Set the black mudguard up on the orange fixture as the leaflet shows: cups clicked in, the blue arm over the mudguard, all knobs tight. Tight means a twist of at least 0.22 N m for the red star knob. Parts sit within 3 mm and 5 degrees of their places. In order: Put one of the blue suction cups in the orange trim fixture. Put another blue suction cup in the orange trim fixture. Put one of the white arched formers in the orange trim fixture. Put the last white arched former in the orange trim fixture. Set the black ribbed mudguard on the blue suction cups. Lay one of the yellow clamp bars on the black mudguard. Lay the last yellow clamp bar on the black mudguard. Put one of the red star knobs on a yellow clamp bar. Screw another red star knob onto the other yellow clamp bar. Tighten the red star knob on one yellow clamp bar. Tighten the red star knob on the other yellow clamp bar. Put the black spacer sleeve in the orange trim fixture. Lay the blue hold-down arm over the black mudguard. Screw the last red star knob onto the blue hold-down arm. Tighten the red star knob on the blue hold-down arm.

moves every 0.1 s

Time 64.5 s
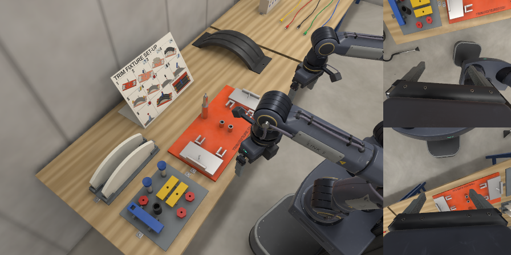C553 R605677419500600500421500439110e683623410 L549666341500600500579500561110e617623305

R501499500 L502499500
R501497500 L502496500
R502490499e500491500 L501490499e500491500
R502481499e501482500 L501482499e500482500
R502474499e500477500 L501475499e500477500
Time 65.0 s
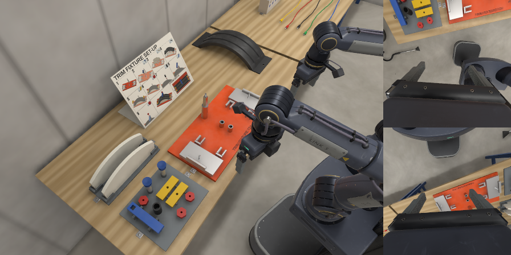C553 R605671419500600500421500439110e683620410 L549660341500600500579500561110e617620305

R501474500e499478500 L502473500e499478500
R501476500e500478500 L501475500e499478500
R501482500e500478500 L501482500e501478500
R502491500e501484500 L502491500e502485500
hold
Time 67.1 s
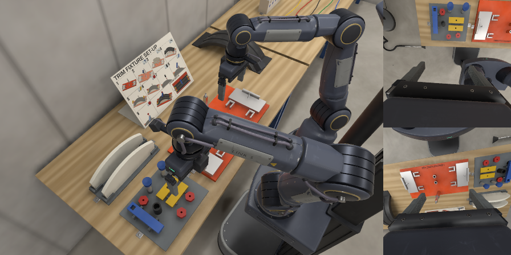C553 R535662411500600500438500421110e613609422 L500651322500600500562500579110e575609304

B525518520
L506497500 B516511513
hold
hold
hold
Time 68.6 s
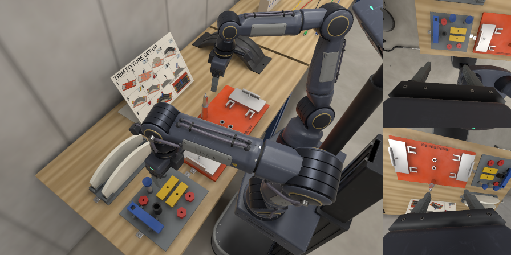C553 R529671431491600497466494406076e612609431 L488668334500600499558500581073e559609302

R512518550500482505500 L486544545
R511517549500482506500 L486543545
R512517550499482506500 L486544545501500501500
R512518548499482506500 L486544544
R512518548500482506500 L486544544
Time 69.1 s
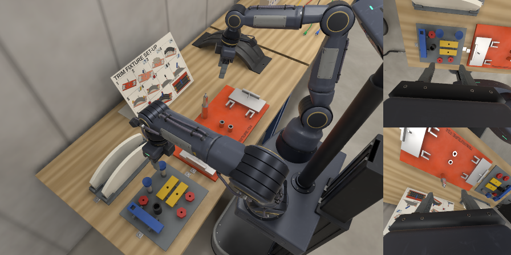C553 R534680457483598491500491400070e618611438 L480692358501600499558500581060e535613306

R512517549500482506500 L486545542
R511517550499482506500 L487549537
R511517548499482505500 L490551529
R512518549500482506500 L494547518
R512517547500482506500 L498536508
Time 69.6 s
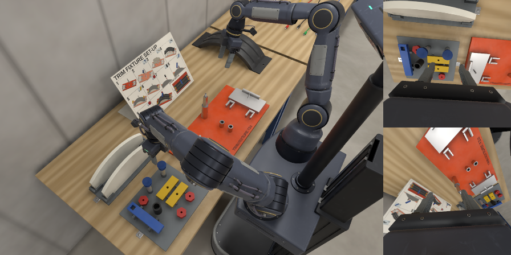C553 R540690484478596483533491406070e614615447 L474717375501600499558500581060e513623317

R513517547500482506500 L500524502e486511504
R512517548499482506500 L500515500
R511518547499482506500 L500506499
R512518549500482506500 L500502499
R512518548500482506500
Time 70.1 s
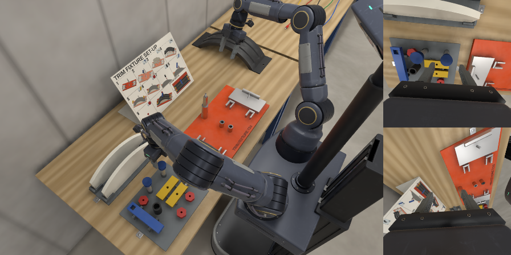C553 R546700510475593473563495422070e607628464 L474725376500600500558500581060e509626318

R511518546500483505500
R510521541499484505500 L501499499
R509525534500485505500
R506530522500491503500
R503531512
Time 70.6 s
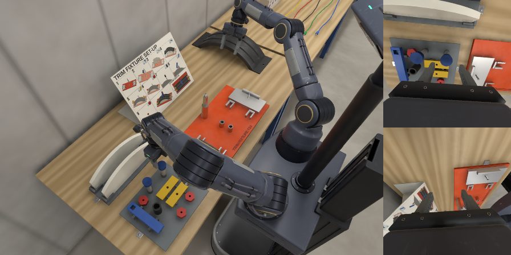C553 R551713530476590465581500442070e601651481 L474725376500600500558500581060e509626318

R502524504
R501515500
R501506499
hold
hold
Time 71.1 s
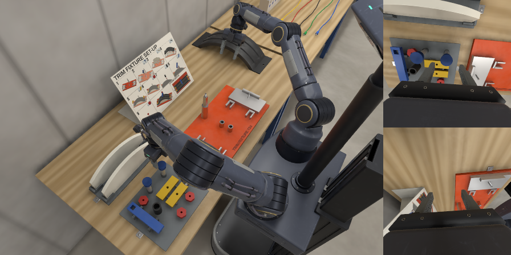C553 R551720531476591465581500442070e601655483 L474725376500600500558500581060e509626318

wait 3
R501498497 L501499498
hold
hold
R500499499
hold
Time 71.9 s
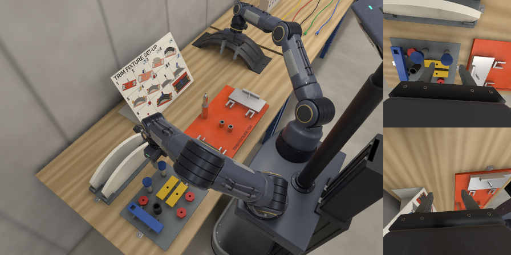C553 R551720531476591465581500442070e601654482 L474725376500600500558500581060e509626318

hold
hold
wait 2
L499509499
L498519499
L498525500
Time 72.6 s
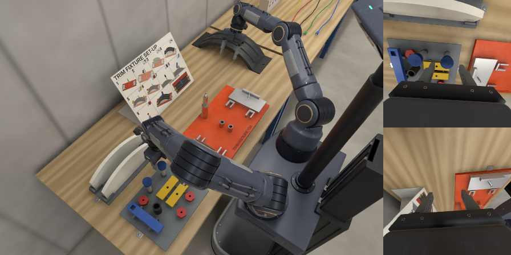C553 R551720531476591465581500442070e601654482 L473730376500600500558500581060e507627319

L499524499
L500522499
L501519499
L501514499
L501509499
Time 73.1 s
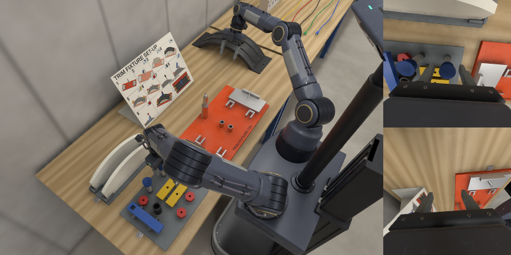C553 R551720531476591465581500442070e601654482 L473740376500600500558500581060e502632322

hold
hold
L500499499500500501460
L500499499500500501460
L501500499500500500460
hold
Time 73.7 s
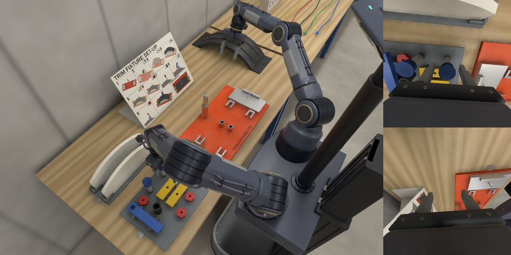C553 R551720531476591465581500442070e601654482 L473741376499600500558501581060e502632322

hold
L500499499500500500460
L500499499500500500490
L500499499500500500490
L501499499500500500490
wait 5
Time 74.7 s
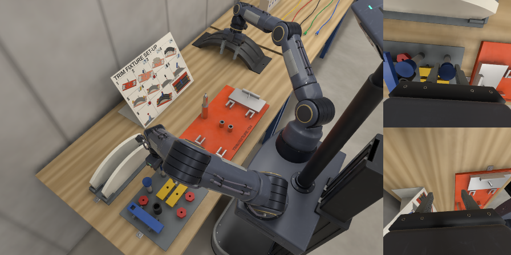C553 R551720531476591465581500442070e601654482 L473741376500600500558500581037e502632322

L500487499
L500473499
L501463500
L504463502
L509466508
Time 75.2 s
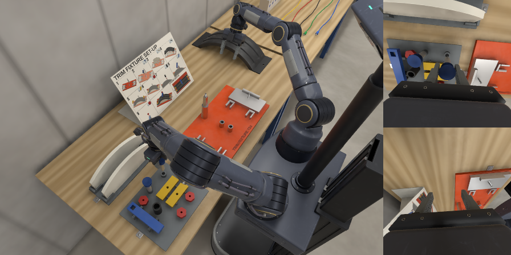C553 R551720531476591465581500442070e601654482 L474728376500600500558501581037e508626320

L517471516
L530483527e504495510
L540492537e500499518
R501499499 L546498544e498501527
L548499546e498502532
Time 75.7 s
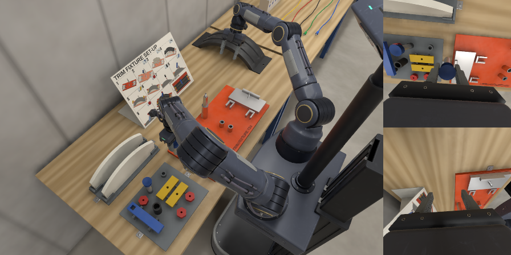C553 R551720531476591465581500442070e601654482 L489720392500600499558501581037e511624326

L549500546
L548500545
L548500546
L549499546
L549499546
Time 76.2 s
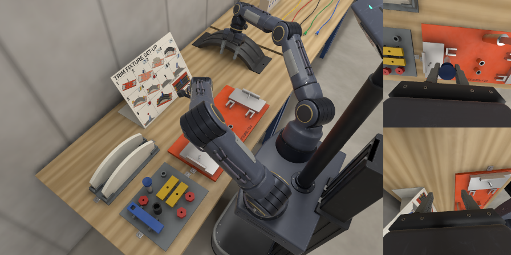C553 R551720531476591465581500442070e601654482 L515720417500600499558501581037e513625347

L548500545501500500500e510511545
L546501543e511513544
L542504539
L533511530
L523518520
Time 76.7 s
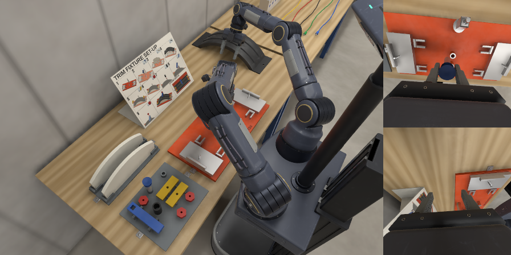C553 R551720531476591465581500442070e601654482 L538722439499600499558501581037e520631370

L511517509
L503512502
L500506499
hold
hold
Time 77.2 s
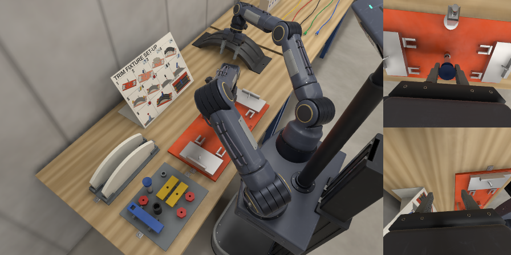C553 R551720531476591465581500442070e601654482 L540728442500600500558500581037e521634374

hold
L500499498
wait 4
L501503499
L501507498
L500508498
L500505498
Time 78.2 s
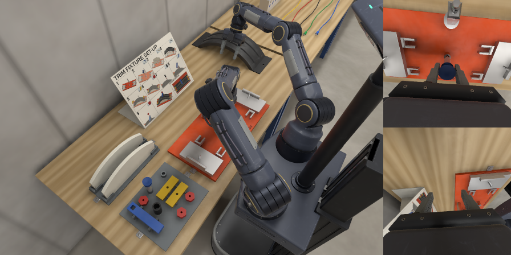C553 R551720531476591465581500442070e601654482 L540731441499600500558501581037e521635375

L500504499
L500503499
hold
hold
hold
L500504499
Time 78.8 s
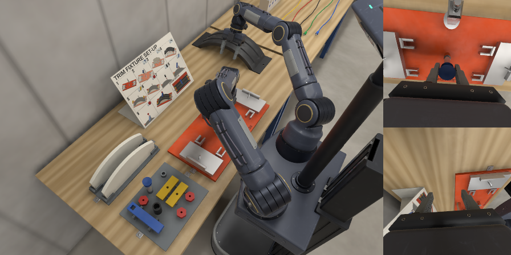C553 R551720531476591465581500442070e601654482 L540732441500600500558500581037e520636376

L500509499
L500509499
L500507499
L501508498
L500511498
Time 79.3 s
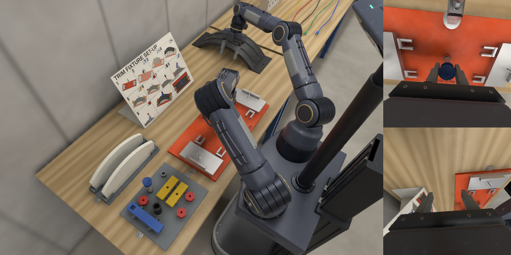C553 R551720531476591465581500442070e601654482 L540735442499600500558501581037e520637377

hold
hold
L500506498
L500503498
L500499498
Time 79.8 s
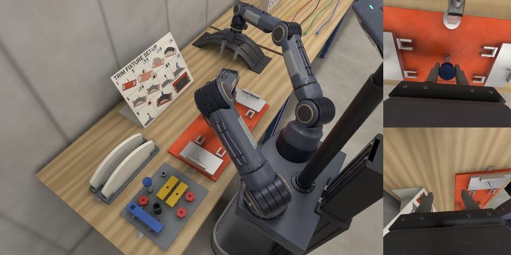C553 R551720531476591465581500442070e601654482 L540735442499600500558500581037e520637377

L500496498
hold
hold
L501496499500500500523
hold
hold
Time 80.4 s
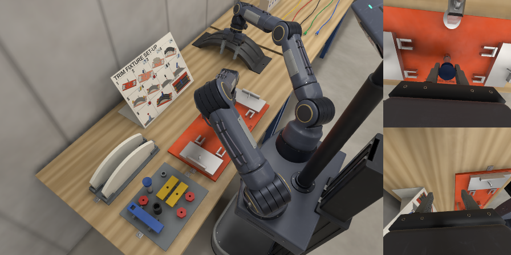C553 R551720531476591465581500442070e601654482 L540735442500600500558500581037e520636377

hold
hold
L500499498
hold
hold
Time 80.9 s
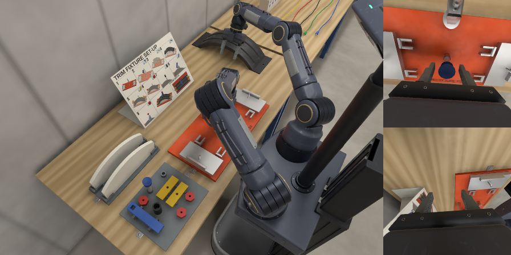C553 R551720531476591465581500442070e601654482 L540734442500600500558500581060e521636376

hold
L500486498e498498496
L500472498e499492490
L497463495e500487485
L493464490e499486481
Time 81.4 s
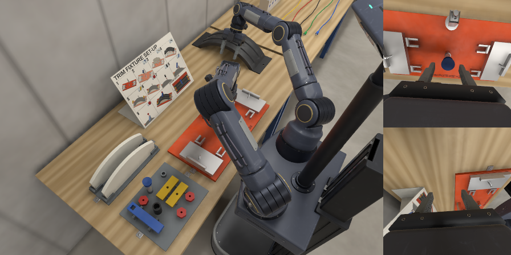C553 R551720531476591465581500442070e601654482 L539722441500600500558500581060e520633372

L481474479e493487474
L470486467e487488466
L461495458e485489460
L457498453e485490456
L455499450
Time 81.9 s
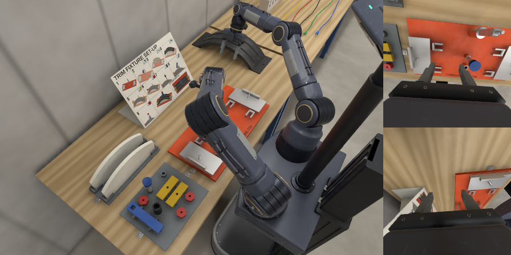C553 R551720531476591465581500442070e601654482 L522717422500600500558500581060e515626353

L454499450
L454500450
L455500451
L456499452
L455499451
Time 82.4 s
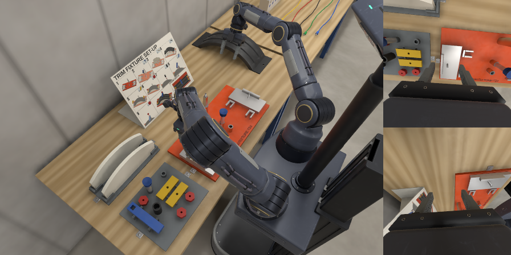C553 R551720531476590465581500442070e601654482 L497717396500600500558500581060e513622330

L455499451e500500468
L456499452e500502472
L455500452e501502476
L456500453e500503480
L456501452
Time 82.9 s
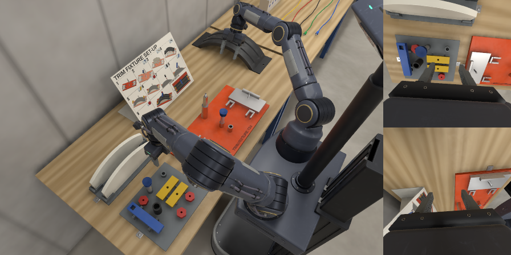C553 R551720531476591465581500442070e601654482 L473717371500600500558500581060e514622315

L457503453
L467511463
L479518476
L490517488
L496512495
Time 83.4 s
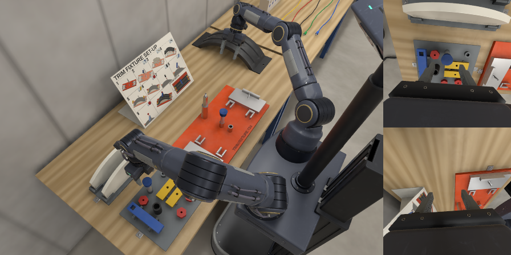C553 R551720531476591465581500442070e601654482 L460724357500600500558500581060e510626311

L500506499
hold
hold
hold
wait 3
L501509499
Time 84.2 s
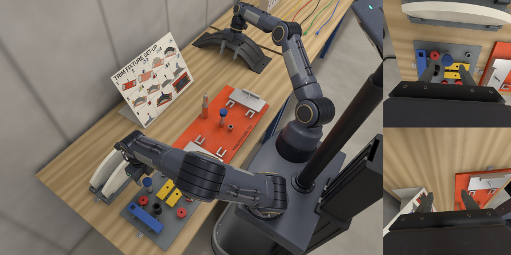C553 R551720531476591465581500442070e601654482 L460725357500600500558500581060e510626311

L501520500
L500525500
L500523500
L501521499
L501518499
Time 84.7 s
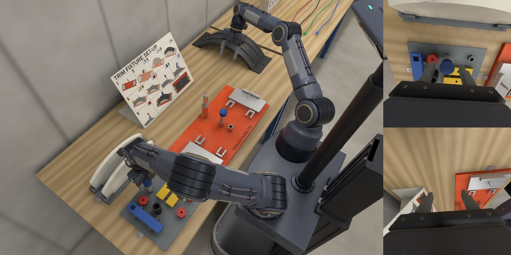C553 R551720531476591465581500442070e601654482 L460736358500600500558500581060e504631313

L501513499
L501509499
hold
L500501499
hold
L501499499500500500460
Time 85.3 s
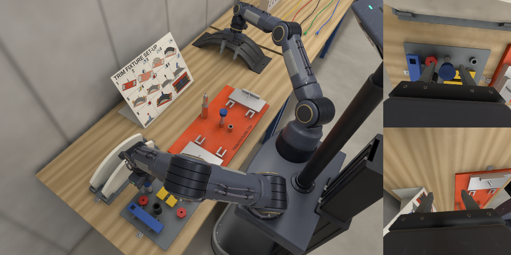C553 R551720531476591465581500442070e601654482 L460741358500600500558500581060e502633313

L501499500500500500460
L501499500500500500460
L501500499500500500460
L500499499500500500461
hold
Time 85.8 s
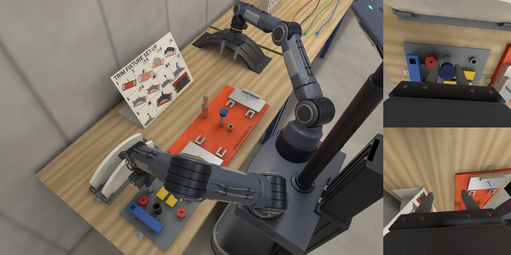C553 R551720531476591465581500442070e601654482 L460741358500600500558500581037e502633313

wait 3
L501500499
hold
hold
L501487499e504497495
L501474499
L501464500
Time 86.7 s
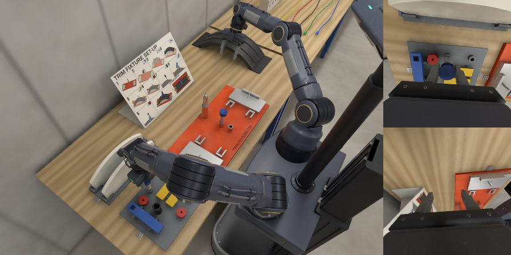C553 R551720531476591465581500442070e601654482 L460734357500600500558500581037e505631312

L503463502
L509465507
L517471513
L530481524
L540491533
